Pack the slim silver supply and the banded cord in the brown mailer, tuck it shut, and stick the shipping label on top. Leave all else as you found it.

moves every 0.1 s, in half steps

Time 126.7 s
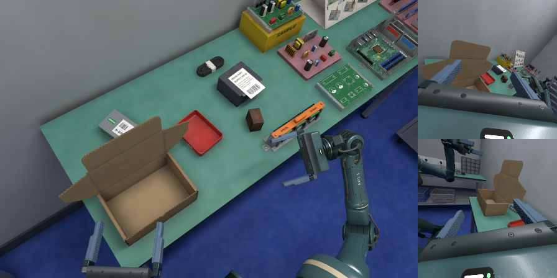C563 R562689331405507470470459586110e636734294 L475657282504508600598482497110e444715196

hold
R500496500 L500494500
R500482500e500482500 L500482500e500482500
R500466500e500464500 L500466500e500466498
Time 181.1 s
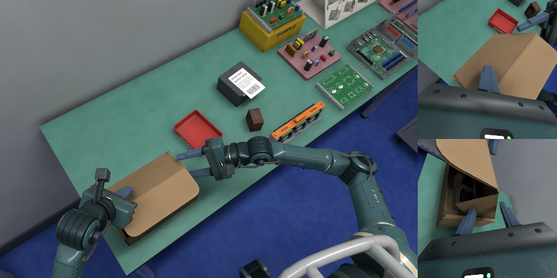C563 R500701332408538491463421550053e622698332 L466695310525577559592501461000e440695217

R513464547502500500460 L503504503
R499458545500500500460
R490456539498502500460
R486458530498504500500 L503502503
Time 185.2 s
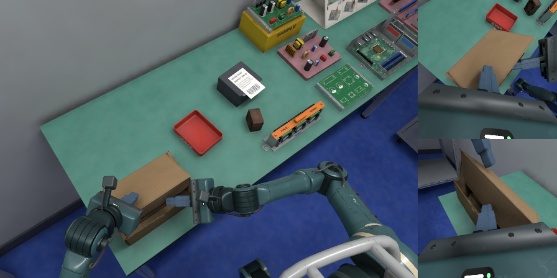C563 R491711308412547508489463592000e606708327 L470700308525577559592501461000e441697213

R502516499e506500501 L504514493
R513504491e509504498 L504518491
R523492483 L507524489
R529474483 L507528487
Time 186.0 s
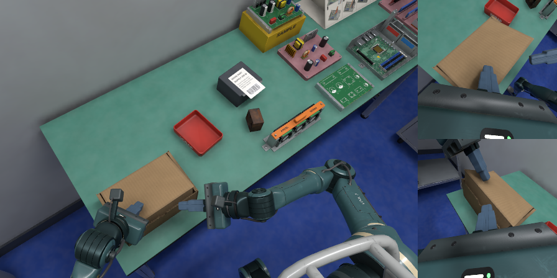C563 R500704304412547508489463592003e611705329 L472709304525576560592501461000e442701207

R529494538509496488540 L506526493
R541506566516496479538 L503524495
R553508586521494474500 L503520497
R560508598521494474500 L503518497
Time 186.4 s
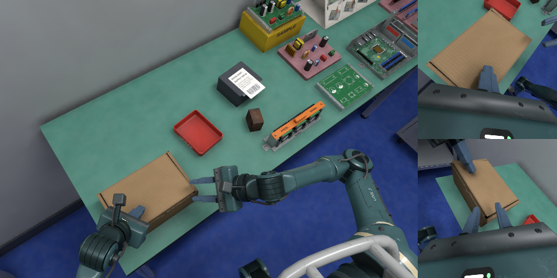C563 R509704317419558512480455587039e621695333 L473713303525576559592501461000e442702204

R561508600519496476500e563444506 L502518499
R561510602519498476500e555450502 L502518499
R559510600518498478500 L500514500
R556508597515500481500 L500510500
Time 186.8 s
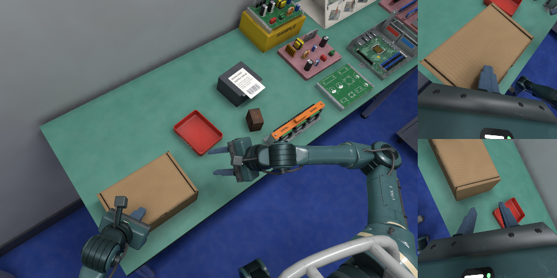C563 R523706339430569519469447579050e634685333 L473717303525577559592501461000e443703203

R550506589512502486500 L500502500
R539506572509502490500 L500486500
R528504553506500491500 L498468500
R526504550506500491500 L488464505
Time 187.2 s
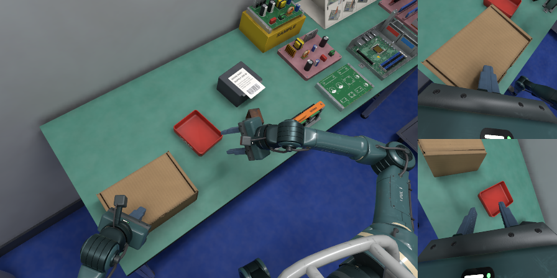C563 R532707355436573524465445576050e639681332 L473714303525577559592501461000e442702204

R532504560508502492500 L477472511
R544506579511502490500 L460478519
R554506594511500488500 L444480525
R557506599514500487500 L435482529
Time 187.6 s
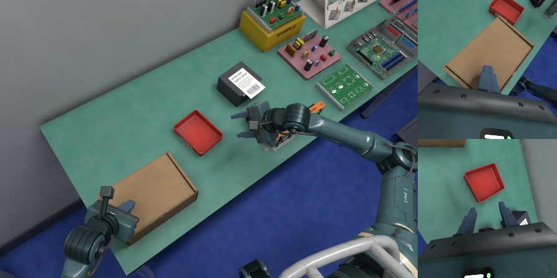C563 R541709372442576530461442572050e642680331 L465708306525577559592500461000e441700208

R559506600516500486500 L435484529
R561504600518498486500 L442486526
R560502598518498486500 L453488521500500500500
R560502596518498486500 L474492512
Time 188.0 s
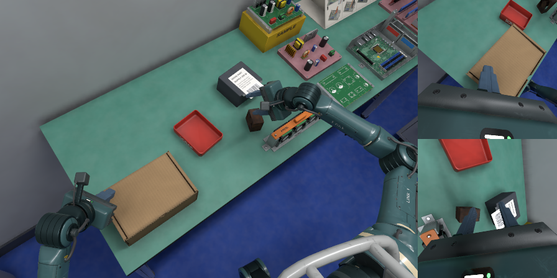C563 R553709391449577538455438565050e643678331 L453706312525577559592500460000e440697213

R556502589516496487500
R540502564513496491500
R525500539510498494500
R515500522505500495500
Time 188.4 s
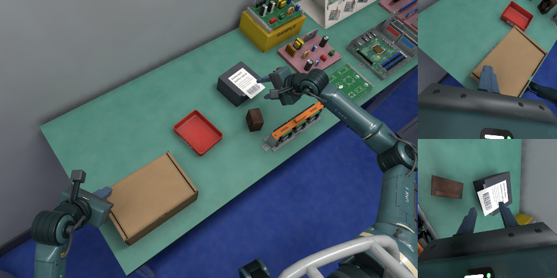C563 R564710408454577545448436556050e642678332 L451705313525577559592500460000e440697213

R509500513e500494500
Re500492502
hold
hold
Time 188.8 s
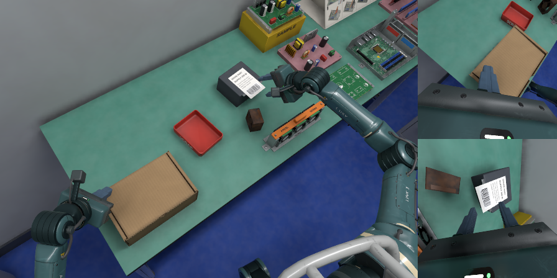C563 R565710410456577546447436556050e641677332 L451705312525577559592500460000e440697213

L500500500
R498502501
R490514506
R483528508
R481532512502498500500
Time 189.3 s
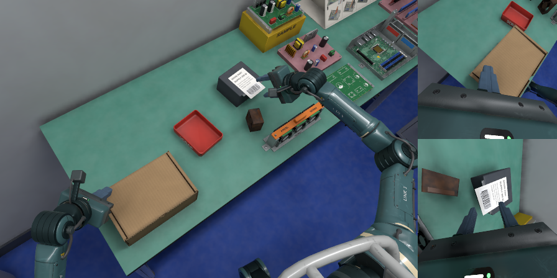C563 R563713411455577546448436556050e639678333 L451705312525577559592500460000e440697213

R482530512
R484528513
R484526514
R484524514
